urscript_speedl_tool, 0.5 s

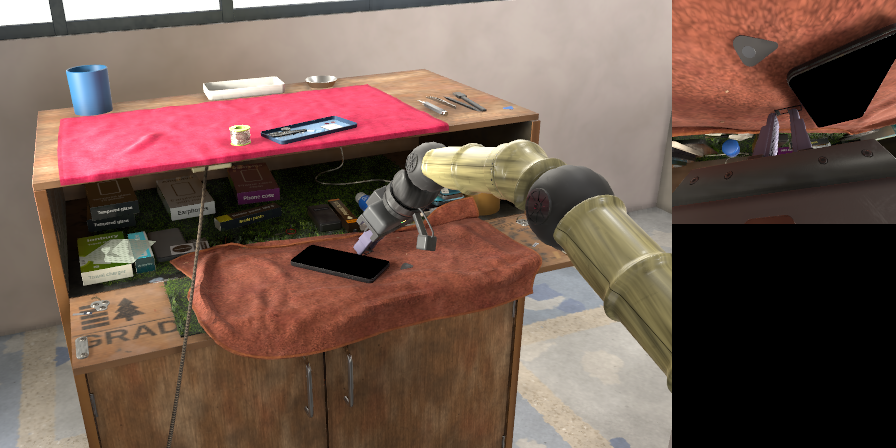R 37 537 1132, -45 78 43, -68 1 -73, 17. Camera 555, -1 40 92, 100 3 0

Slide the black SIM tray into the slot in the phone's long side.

speedl(in_tool([-0.019, 0.007, -0.028, 0.10, 0.00, 0.13]), a=5)
rq_move(223)
